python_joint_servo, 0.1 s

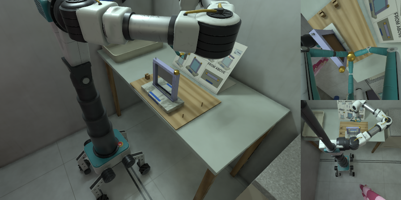R joints 91 62 -89 110 -90 92 -68, 447 -249 1078, 1 0 -100, 43 -90 0, 20, tips 0 -16 167, 15 9 168, -14 8 167. Torso joints 466. Base. Camera -144 -768 1530, 43 58 -69, 79 -61 -2
arm.servo_j([1.591, 1.087, -1.549, 1.920, -1.562, 1.600, -1.182])
arm.gripper.move(0.020)
arm.move_thumb(0.000, -0.016, 0.167)
arm.move_index(0.015, 0.009, 0.168)
arm.move_middle(-0.014, 0.008, 0.167)
torso.move(0.466)
base.move(0.000, 0.000, 0.000)

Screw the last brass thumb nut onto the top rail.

arm.servo_j([1.600, 0.996, -1.535, 2.025, -1.534, 1.618, -1.447])
arm.gripper.move(0.005)
arm.move_thumb(0.000, -0.011, 0.164)
arm.move_index(0.007, 0.004, 0.164)
arm.move_middle(-0.007, 0.005, 0.163)
torso.move(0.469)
